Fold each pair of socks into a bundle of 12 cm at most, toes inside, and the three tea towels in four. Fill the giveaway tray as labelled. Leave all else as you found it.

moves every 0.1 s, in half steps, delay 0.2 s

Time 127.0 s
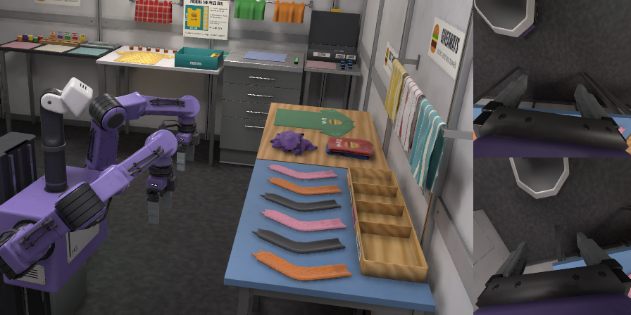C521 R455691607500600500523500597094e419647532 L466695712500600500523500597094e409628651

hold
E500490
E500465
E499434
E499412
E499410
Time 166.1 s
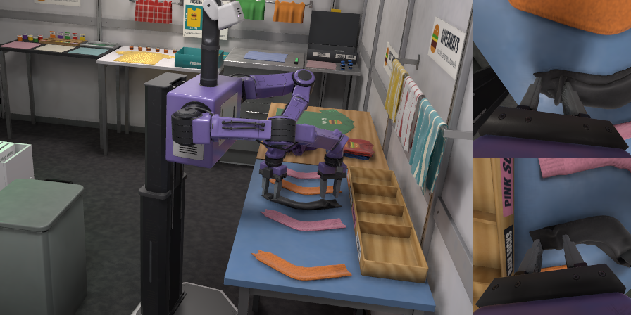C521 R600714708501600500403501477042e543634651 L547726723500600500579500439042e576630790

R455452430501514502500
R450458428499514503500
R448464426499514503500e467456420
R447468424499514503500e460462420
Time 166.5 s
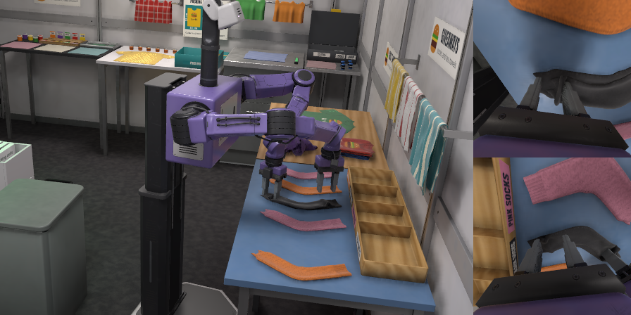C521 R594706697501600500401501484042e540626640 L547726723500600500579500439042e576630790

R447472424501512502500e457468421
R446476422501512502500e451468423
R444480423501514502500e448474426
R444486421499518503500e444478429
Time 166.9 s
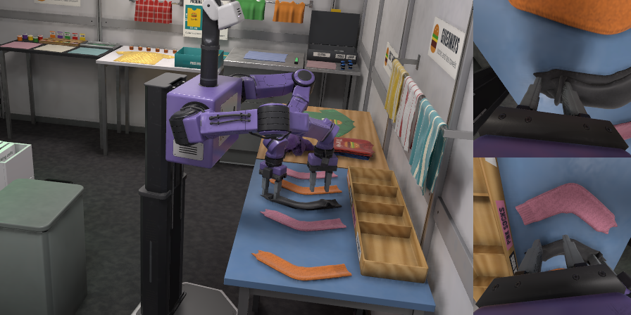C521 R585700684501600500400501492042e534619625 L547726723500600500579500439042e576630790

R446490421499520503500e441482432
R446492421499522503500e438484436
R446494421501524502500e434488437
R443494419501524502500e429488440
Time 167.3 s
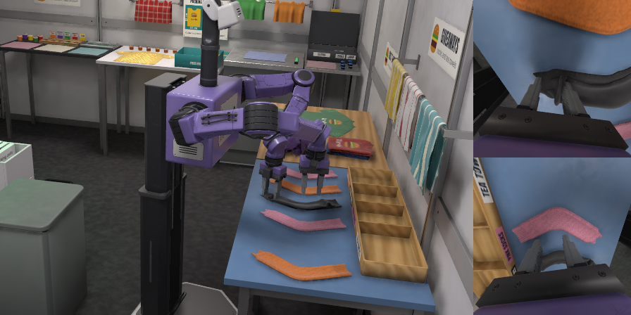C521 R575697670501600500400501503042e524614612 L547726723500600500579500439042e576630790

R443494419498524501500e425494442
R443494419498524501500e422500445
R444496421499524503500e418506446
R446496421501524502500e416510451
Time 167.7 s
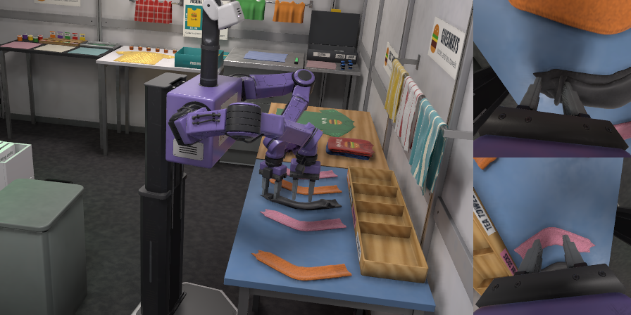C521 R564696654501600500402501519042e508613598 L547726723500600500579500439042e576630790

R444498421501524502500e413516456
R448500428499522503500e417520461
R453500437498520501500
R464500451498516501500
